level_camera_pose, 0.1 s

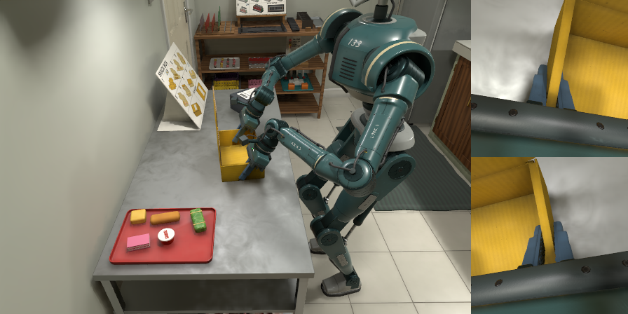R -25 699 1102, -55 84 -6, -10 1 99, 14. L -1 711 880, -54 84 -6, -11 0 99, 9. Base. Camera 1533, -2 58 81, 100 4 0
R494675525445584494490501599014 L500678470446584494489500599009 B500500500

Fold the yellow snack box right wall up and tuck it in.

R494675525446584495490499599007 L500678470445583494489500599000
